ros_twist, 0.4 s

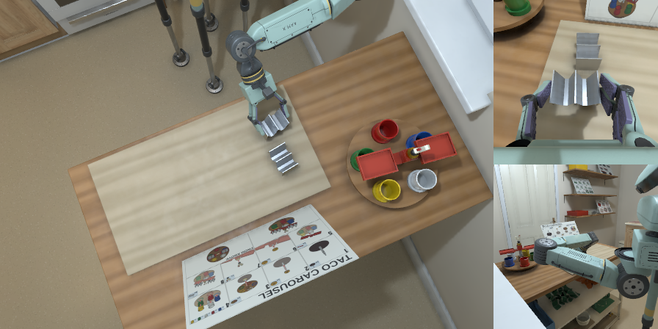R 606 -380 67, 66 -25 -71, -36 -93 0, 80. Base. Camera 732 -678 1120, -10 14 -99, 80 60 0

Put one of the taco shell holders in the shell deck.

twist: {linear: {x: 0.105, y: 0.016, z: 0.178}, angular: {x: 0.01, y: 0.00, z: -0.16}}
gripper: {position: 0.071}
cmd_vel: {linear: {x: 0.000, y: 0.000}, angular: {z: 0.000}}
